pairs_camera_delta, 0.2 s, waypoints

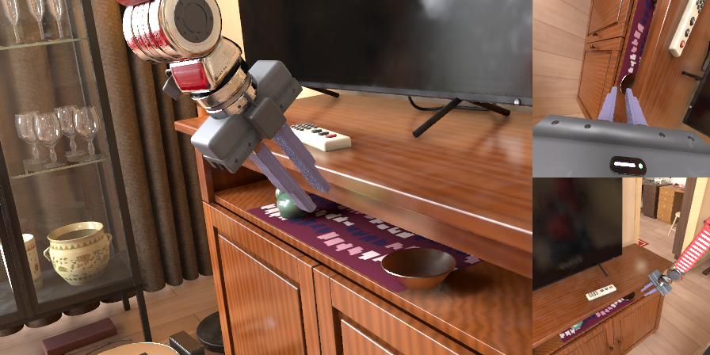R 56 19 747, 55 63 54, 60 -75 27, 20. Camera 1003, -11 -96 -25

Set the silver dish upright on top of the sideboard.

position x=+39 y=+74 z=+6 rotation rx=+7.7 ry=-0.9 rz=-12.1
